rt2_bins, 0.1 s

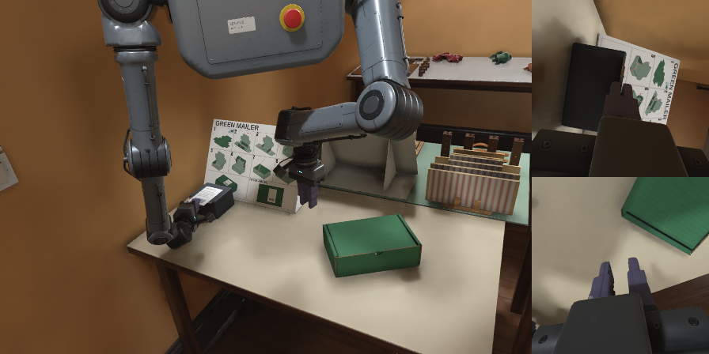R 72 -100 958, 0 0 -100, -82 -57 0, 21. L 348 245 856, 96 -25 -8, 7 -5 100, 2. Base. Camera -849 108 1565, 87 -9 -48, -16 -98 -11

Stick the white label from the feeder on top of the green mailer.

0 128 128 128 128 128 128 197 128 128 128 128 128 128 255 128 128 128
